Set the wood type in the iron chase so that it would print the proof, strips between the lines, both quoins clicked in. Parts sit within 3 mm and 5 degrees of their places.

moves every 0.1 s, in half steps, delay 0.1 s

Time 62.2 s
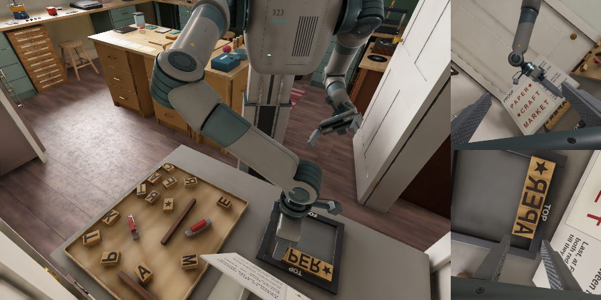C541 R538660334499600499473499404056e475558375 L586620404446485417433567531128e638627544

R354480535501418502500e376468537
R347490544501416502500e372470546
R346496550501418502500
R345498554501422502500
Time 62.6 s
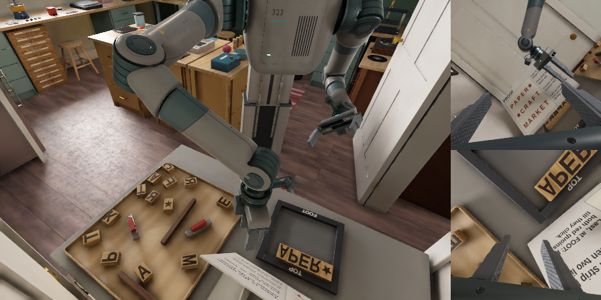C541 R515657339498600499519499402056e455552380 L586620405446485417433568531128e638627544

R344498556501424502500
R344498556501428502500
R345498552499430502500e386482585
R347498546499434502500e393480589
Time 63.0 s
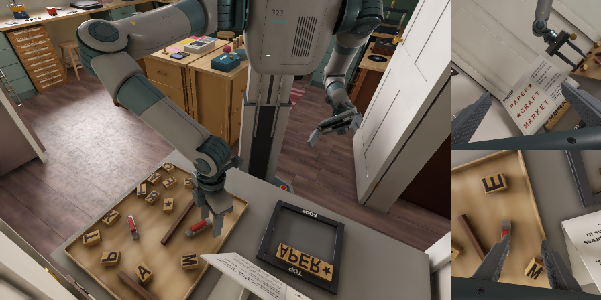C541 R489657348498600498558500419056e433549392 L586620405446485417433568531128e639627544

R349498538499436502500e406480587
R352500527499440502500
R356498513499442504500
R360502496499446504500
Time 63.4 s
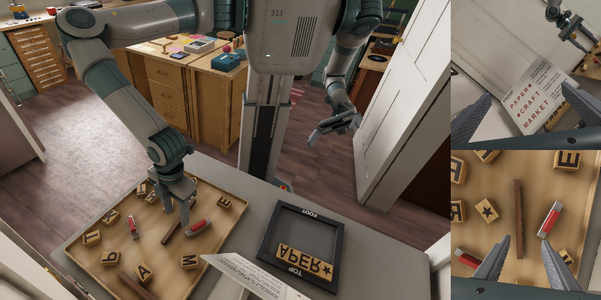C541 R464657353498600496583499445056e416546406 L586620405446485417433568531128e639628544

R364506480499448504500
R371514457498452501500
R376520436498454501500
R387524412498458501500e522524473
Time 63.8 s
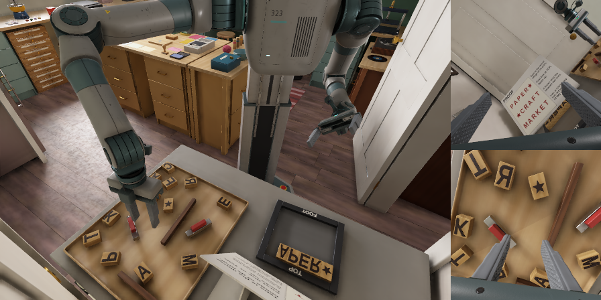C541 R442659349499600495596499471056e408547416 L586620405446485417433568531128e639628544

R397524398498462501500
R421520400498470501500
R443516419497480503500
R470508449497488503500
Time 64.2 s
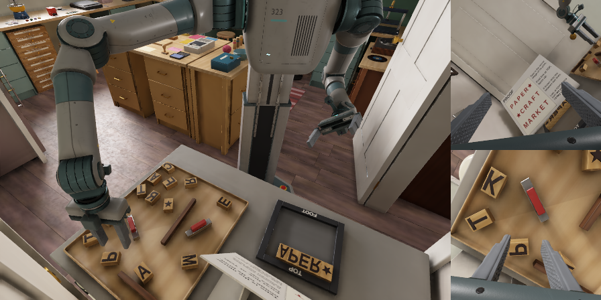C541 R426663333500600495600499491056e413552411 L586620404446485417433568531128e638627544

R488500474
R498498491498498501500
hold
R502498501
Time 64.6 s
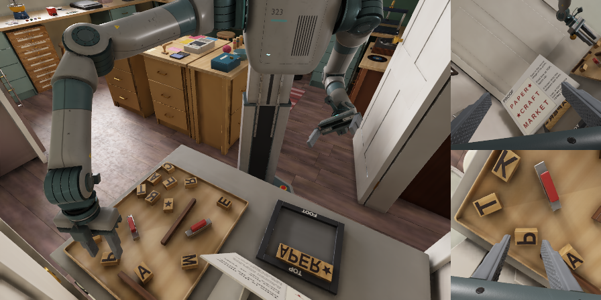C541 R423664328500600494600500494056e416555407 L586620405446485417433568531128e638627544

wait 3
R504496501
R506496502
hold
R504496501
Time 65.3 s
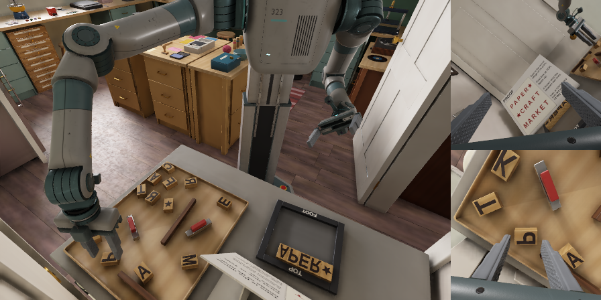C541 R423664328500600493600500494056e417555407 L586620405446485417433568531128e638627544

hold
hold
R501502504500488500500
R500510508500476500500
R498524508500478500500
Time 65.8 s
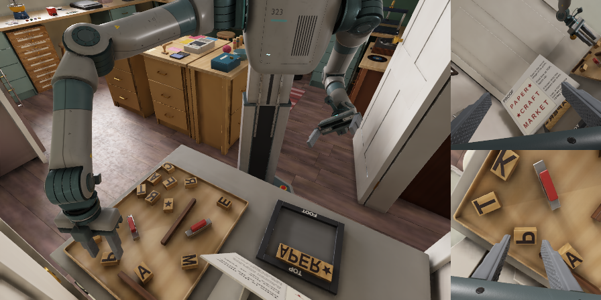C541 R423664328500600493600500496056e417555406 L586620405446485417433568531128e638627544

R498534506
R501530502
hold
R504504501
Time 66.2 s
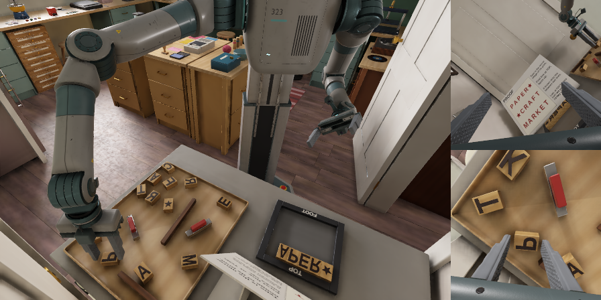C541 R423669329500600494600500505056e417558406 L586620405446485417433568531128e638627544

hold
hold
hold
R501498502498500499481
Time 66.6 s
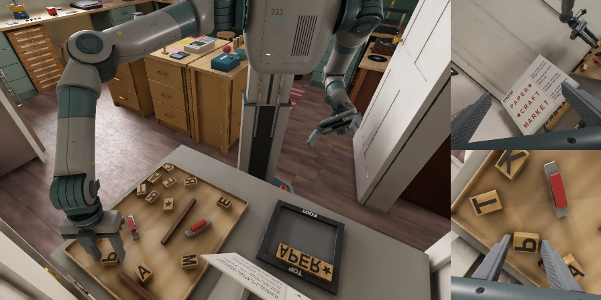C541 R423670329500600493600500505056e418559406 L586620405446485417433568531128e638627544

hold
hold
hold
R501492502
R501478502500508500500
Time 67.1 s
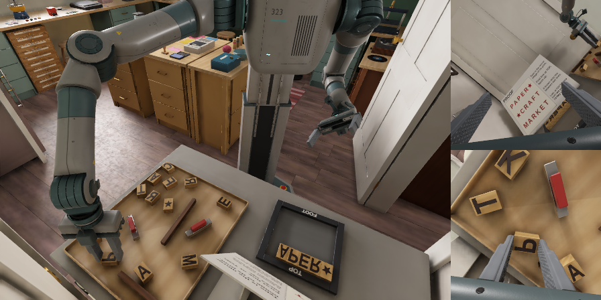C541 R423670329501600493600500505044e417559407 L586620405446485417433568531128e638627544

R503460505500514500490
R514444524500514500500
R528434551500514500500
R555436587502526501500e451438553
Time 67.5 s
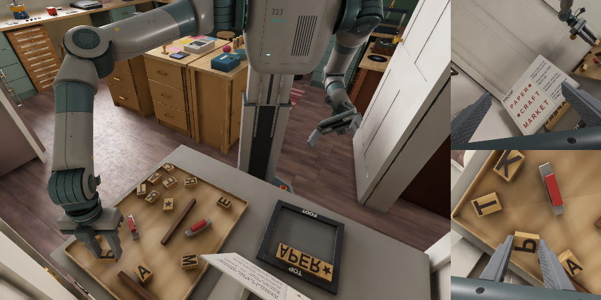C541 R423665329500600492600500500044e415556408 L586620404446485417433568531128e638627544

R578446612502544501500
R603462617502562499500
R619476604502570499500
R632488579501574498500
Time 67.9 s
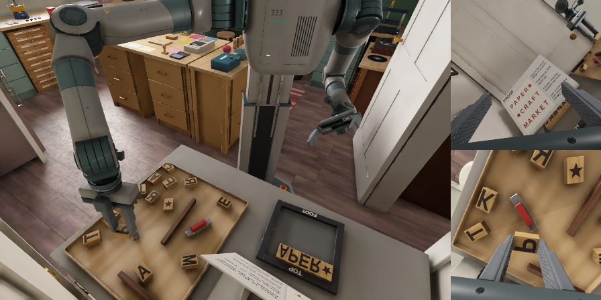C541 R434656344498600492598500479044e407546417 L586620405446485417433568531128e639627544

R639496554502576499500e530496458
R648498527501576498500e551500433
R651498507501576498500e571504413
R656498490500576500500
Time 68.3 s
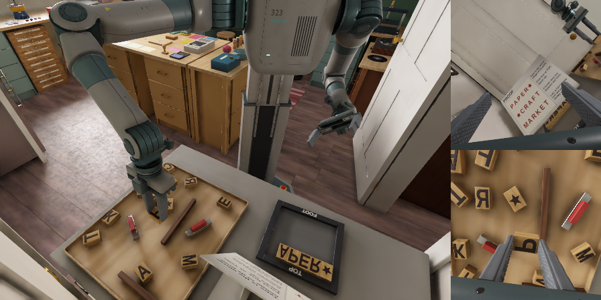C541 R455655355496600494580500441044e410545413 L586620405446485417433568531128e639627544

R660498476500578500500
R663498465500578500500
R665498457499576498500e624520401
R666500451499576498500
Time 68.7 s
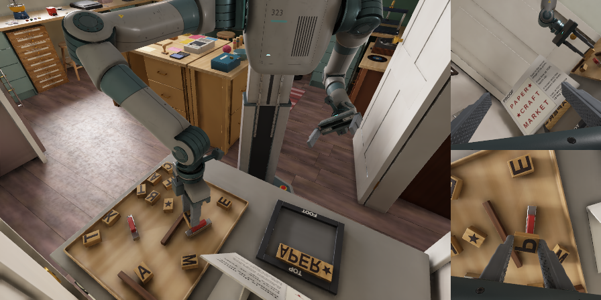C541 R481655352493600497548501412044e425547397 L586620404446485417433568531128e639627544

R667504449498576499500
R664512453498576499500
R663518457498576499500
R656524467498572499500
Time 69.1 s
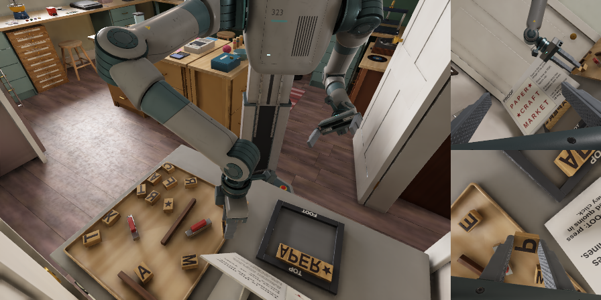C541 R508656343493600500506501400044e448551383 L586620404446485417433568531128e638627544

R645522477498568499500e633534459
R617518488498556499500
R584514496498542499500
R548508500498526499500
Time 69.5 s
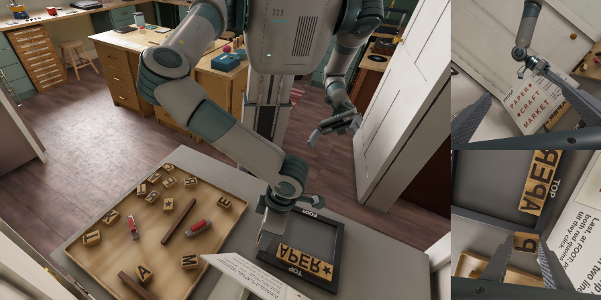C541 R532660339493600503468501405044e470557376 L586620404446485417433568531128e638627544

hold
hold
R499498502
hold
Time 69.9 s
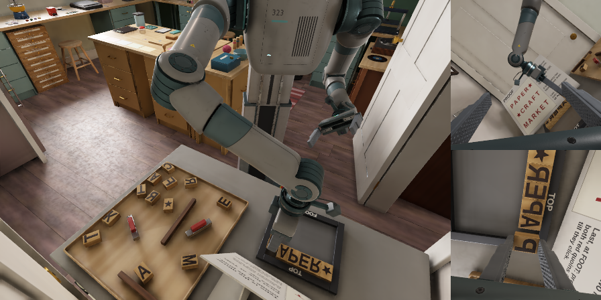C541 R538661338493600503457500410044e475559375 L586620405446485417433568531128e639627544

hold
hold
hold
R495498503
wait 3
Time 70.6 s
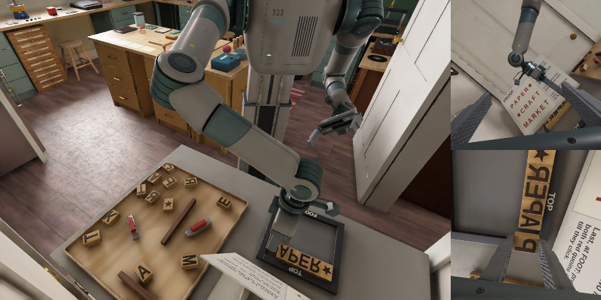C541 R538661339493600503457500410044e475559375 L586620405446485417433568531128e639627544

hold
R499514502
R499528502
R502530501
R504518499
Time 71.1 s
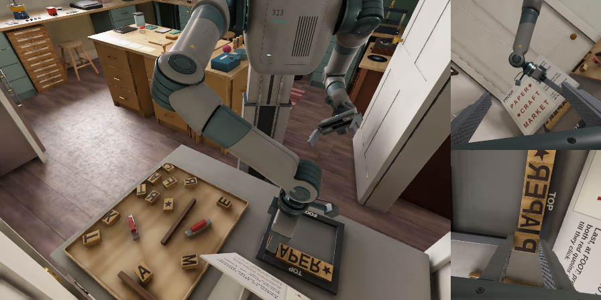C541 R538663339493600503457500410044e475560375 L586620405446485417433568531128e639627544

R507506498
R506502500
R504506501
R501512502
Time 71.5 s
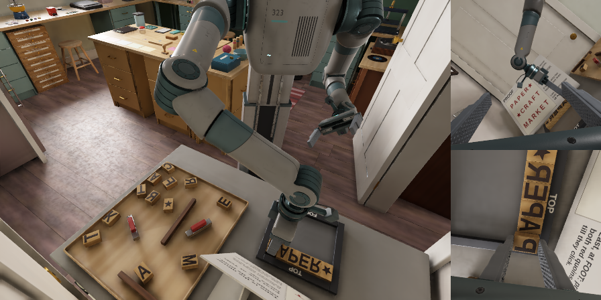C541 R538666338493600503457500410044e476562375 L586620404446485417433568531128e639627544

R499516502
R498518501
R494514498
R493510496
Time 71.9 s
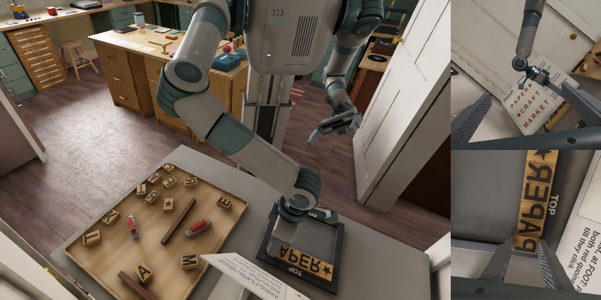C541 R539668338493600503457500410044e477564375 L586620405446485417433568531128e639627544

R493504496
hold
hold
R498498501498500499512
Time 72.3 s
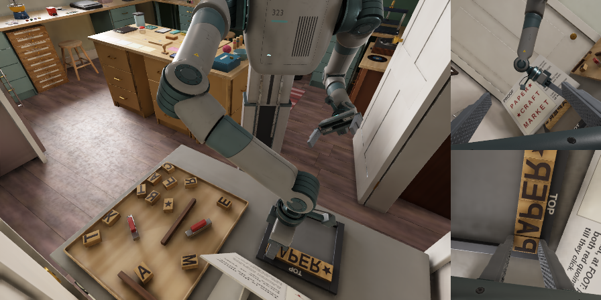C541 R538670337494600503457500410044e477565375 L586620405446485417433568531128e639627544

hold
hold
hold
hold
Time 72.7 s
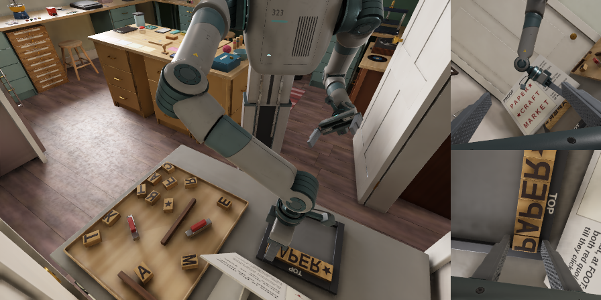C541 R537670337494600502457500410056e477565375 L586620404446485417433568531128e639627544

hold
R501496502
R499482502
R497464503501502498500
R480448507501512498500
R457442515499526498500
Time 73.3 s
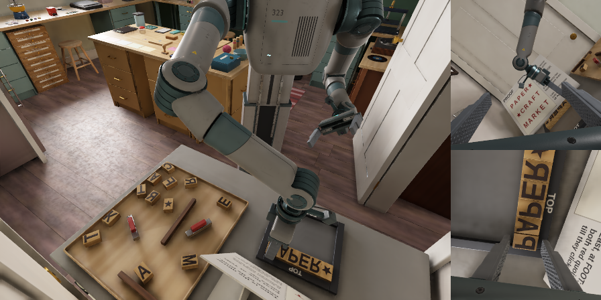C541 R537667337494600502457500410056e476563375 L586620404446485417433568531128e639627544

R419444524499548498500
R387452534499568498500
R363468542499584496500e361466546
R349482545497594495500e353474560
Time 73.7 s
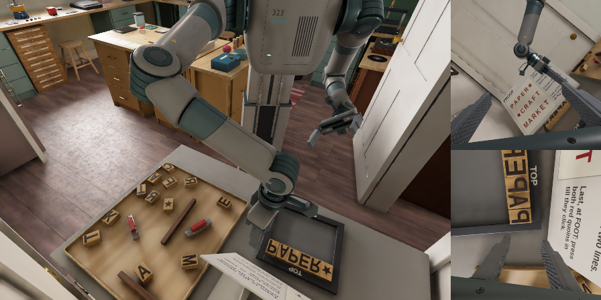C541 R524658341496600503434499425056e463557378 L586620405446485417433567531128e639627544

R344496547497598497500
R342504549499600498500
R342514549498600499500
R342524549498598499500
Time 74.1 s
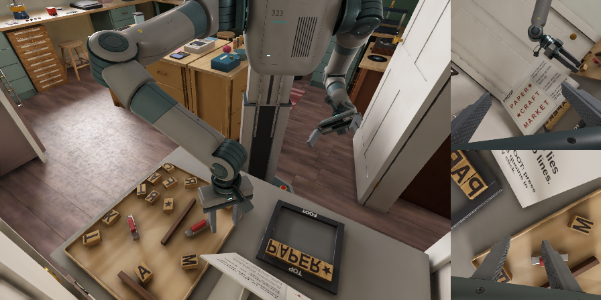C541 R499658348500600502404500471056e438554388 L586620405446485417433568531128e639628544

R347528546498596499500
R356528544498590499500e408508589
R381524536498574501500
R414518527498554501500
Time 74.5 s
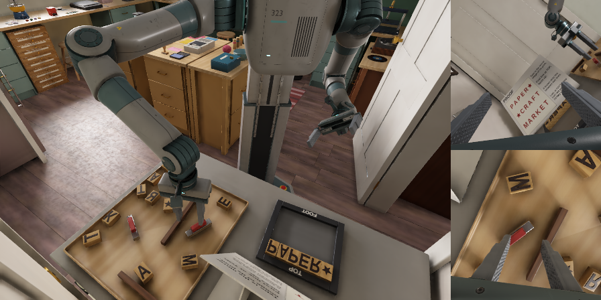C541 R474662355501600500403501524056e419556404 L586620405446485417433568531128e639628544

R450510516499532502500
hold
hold
hold
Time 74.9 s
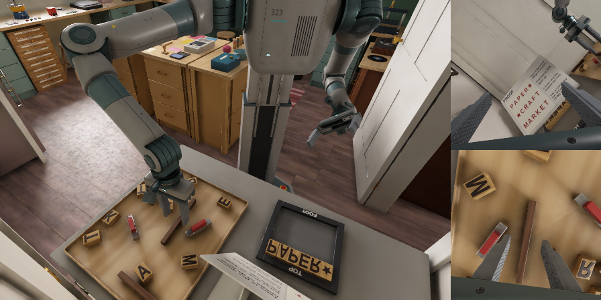C541 R465664357501600500409501542056e413556411 L586620405446485417433568531128e639627544

hold
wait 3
R504498501
hold
hold
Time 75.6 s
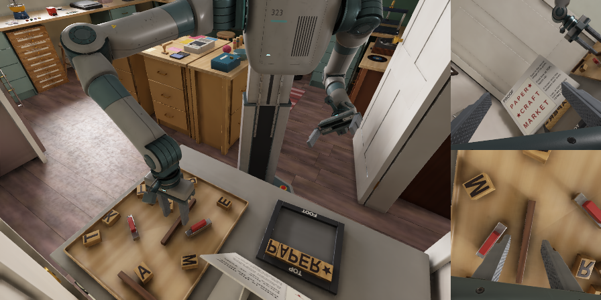C541 R465664357500600500409500542056e413556411 L586620405446485417433568531128e639627544

hold
R502506501499502502474
R500518500
R500530500
R500534500
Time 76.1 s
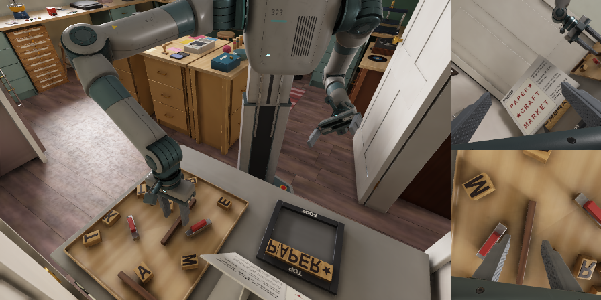C541 R465666357500600500410500543056e414557410 L586620405446485417433568531128e639627544

R500526500
R499514502
hold
hold
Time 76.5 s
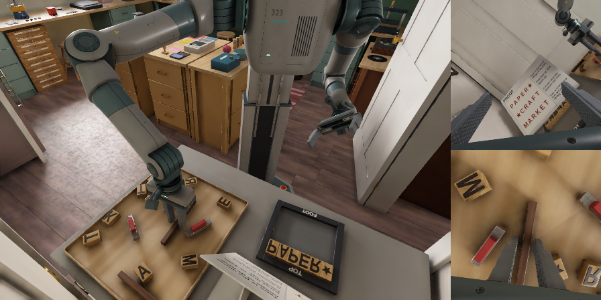C541 R465671357500600500410500543030e415559409 L586620404446485417433568531128e639627544

hold
hold
hold
R501498502500500500478
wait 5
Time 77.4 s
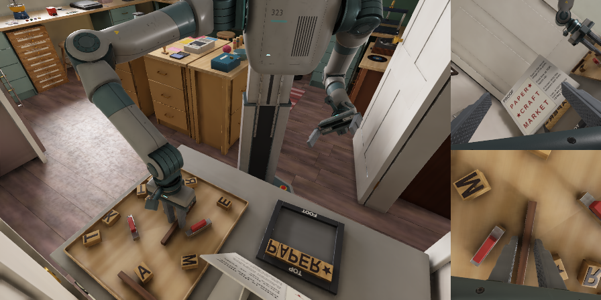C541 R465671357500600500410500543021e415560409 L586620405446485417433568531128e639627544

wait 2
R502488501
R502470501
R514452502500496500500
R535438507500488500500e502470492
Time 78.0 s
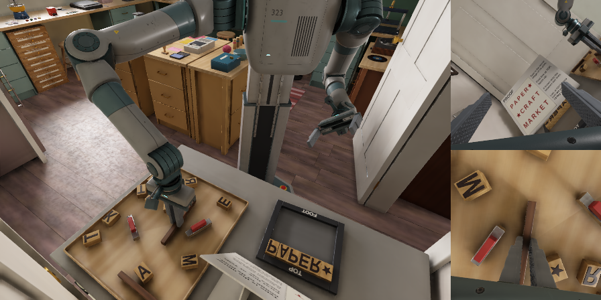C541 R465669357500600500410500543013e414559410 L586620404446485417433568531128e639627544

R572436509500474500500e520468472
R611440509500456500500e543472449
R642456505502442501500e572482424
R660472497502434501500
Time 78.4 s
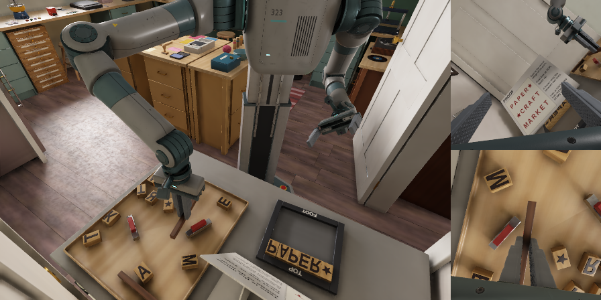C541 R474660358500600499405500532013e416554407 L586620405446485417433568531128e639627544

R663484486500430500500
R663492477500428500500
R657496470500426500500e624504415
R655498463500426500500
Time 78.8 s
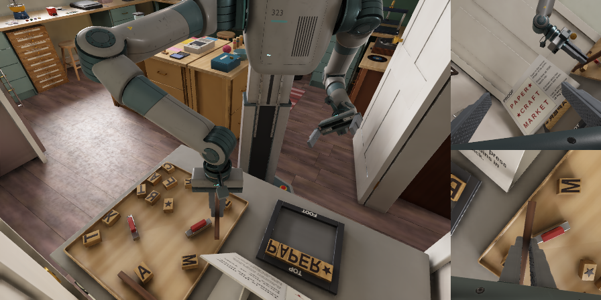C541 R500657356499600500400499493013e432554392 L586620404446485417433568531128e639627544

R650500457498426499500
R649502455501428498500
R647508452499428498500
R646516450499428498500
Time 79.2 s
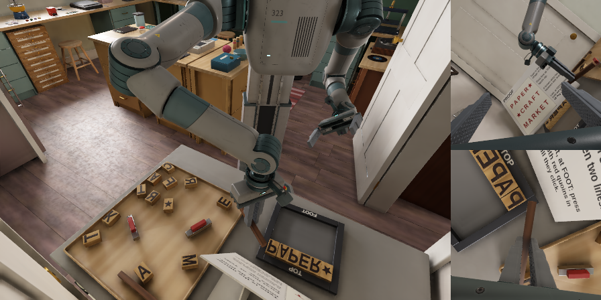C541 R525657349499600500412499453013e454555380 L586620404446485417433568531128e639628544

R645522454498428499500
R642524457498430499500e650528474
R625522465498438499500
R598516474498452499500
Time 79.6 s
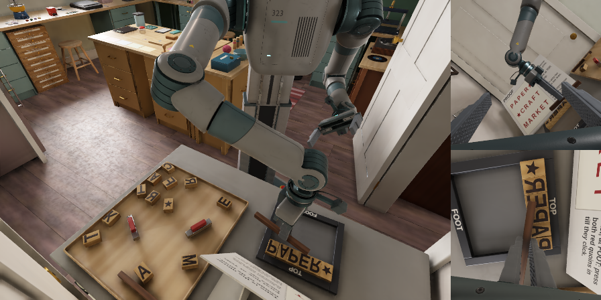C541 R549660341499600501437500422013e478560374 L586620404446485417433568531128e639628544

R564512486498468499500
R533504492
hold
hold
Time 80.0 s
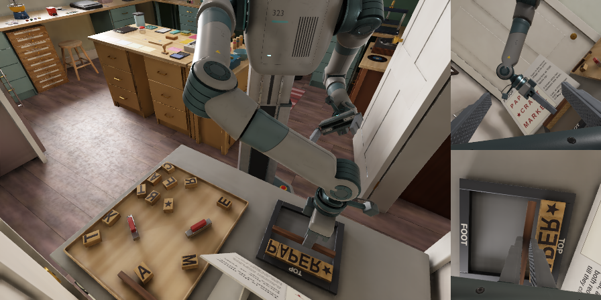C541 R562663338499600500456500410013e492563373 L586620405446485417433567531128e639627544

hold
hold
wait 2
R495498503
hold
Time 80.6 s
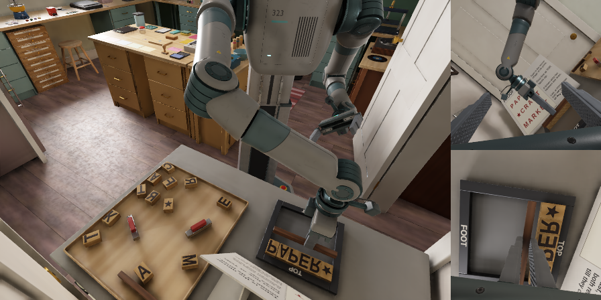C541 R563663338500600500457500410013e493563373 L586620405446485417433567531128e639627544

R495500503
hold
hold
R498512501503498505500
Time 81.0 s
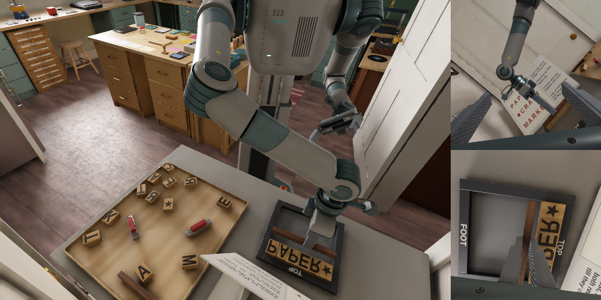C541 R562663338500600500457500410013e492563373 L586620405446485417433568531128e639627544

R499526504504498507500
R499532504504498507500
R501528504502500507500
R502516501
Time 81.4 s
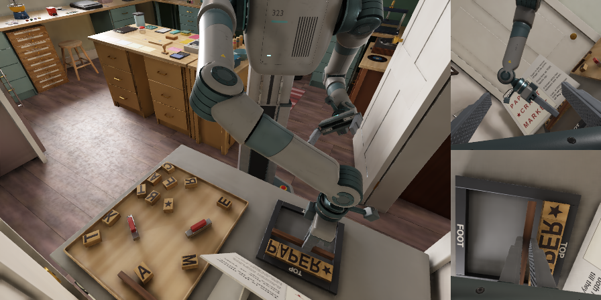C541 R562667338496600502458500409013e496565374 L586620404446485417433567531128e639627544

R502508501
R502502499
R502500501
R502500501499500498500
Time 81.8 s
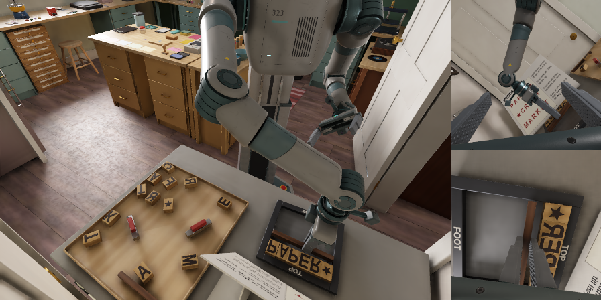C541 R563669338495600502458500409013e498567374 L586620405446485417433568531128e639627544

R499502502497500495500
R498506501498500493500
R497508503496500491500
R497508503
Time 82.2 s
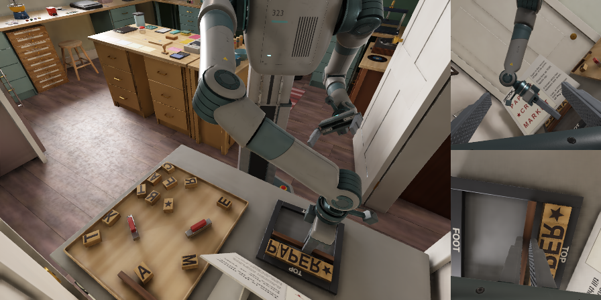C541 R563670338497600501457500409013e497567374 L586620405446485417433567531128e639627544

R497506503
R498502501499500498500
R498500501
hold
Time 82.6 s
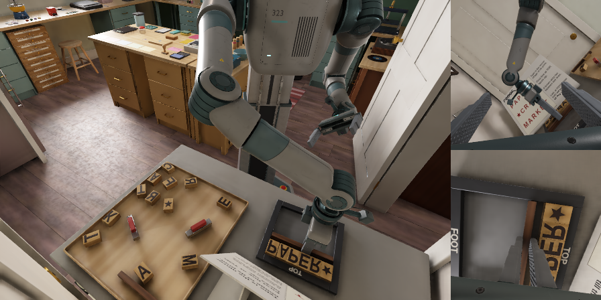C541 R563671338500600500458500409013e495568374 L586620405446485417433568531128e639627544

hold
R497498503500500500510
R497498503500500500505
hold
hold
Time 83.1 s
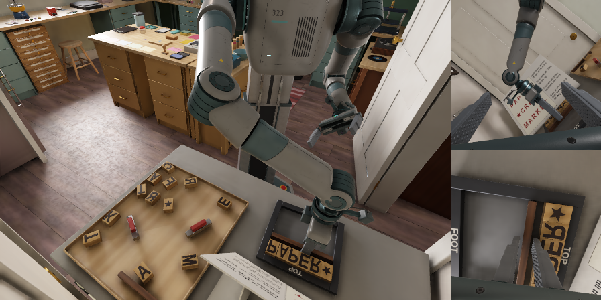C541 R563671338500600500458500409018e494568374 L586620405446485417433568531128e639627544

R499490502
R499476502
R499460502
R499446502
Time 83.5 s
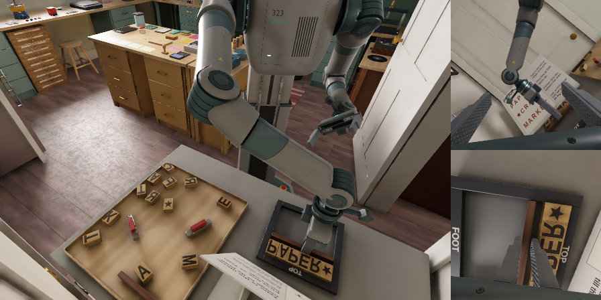C541 R563669338500600500458500409018e494567374 L586620404446485417433567531128e639627544

R499450502
R499466502
hold
R498494501
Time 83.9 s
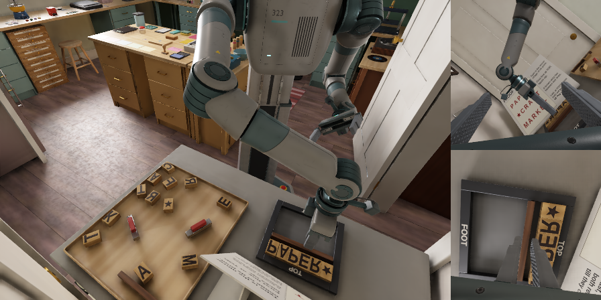C541 R563662338500600500458500409018e492563373 L586620405446485417433568531128e639627544

hold
hold
R479484503500502500538
R453470504500504500500
R415462506500510500500
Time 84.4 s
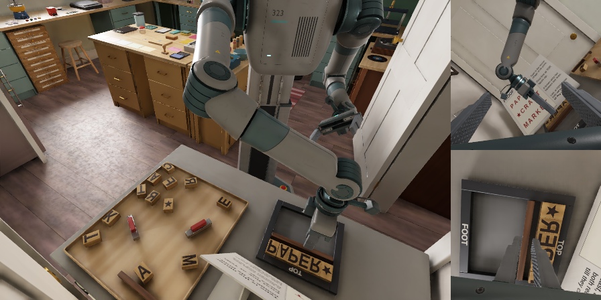C541 R562662338500600500457500410036e492562373 L586620404446485417433567531128e639627544

R381466510500514500500
R356476513500518500500
R343484516501518498500e360476529
R340492519501518498500e362480538
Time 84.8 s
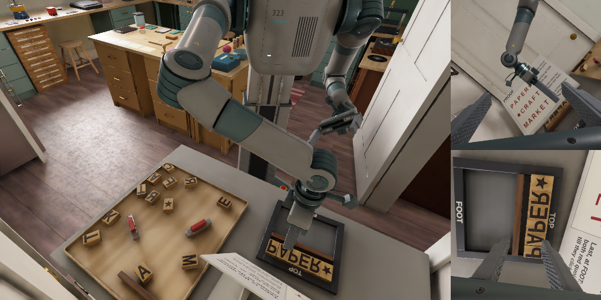C541 R546656339500600499451499413056e475557374 L586620405446485417433568531128e639627544

R339496521502520501500e366480545 Le503500497
R339498521502520501500e373484551
R339498521502520501500
R339498523502520501500
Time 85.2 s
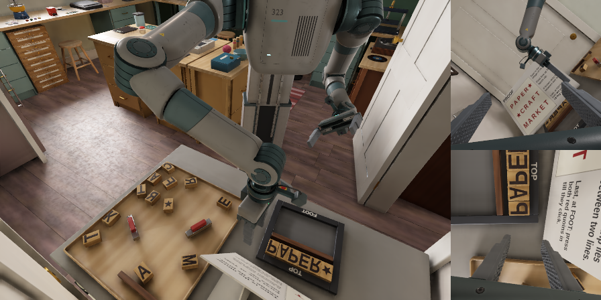C541 R520656341500600499442500418056e452554381 L586620405446485417433568531128e639627544

R339500523500520500500
R341500522500520500500
R340498519500520500500e399488576
R340498519501520502500
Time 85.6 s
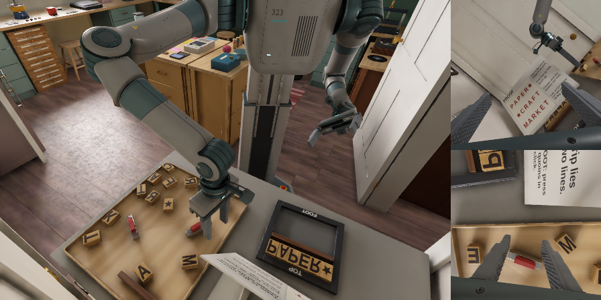C541 R493656344501600500433500425056e432552392 L586620405446485417433568531128e639627544

R336498516501518502500
R335498514499518502500
R334498509500520500500
R333502507500520500500e440498571
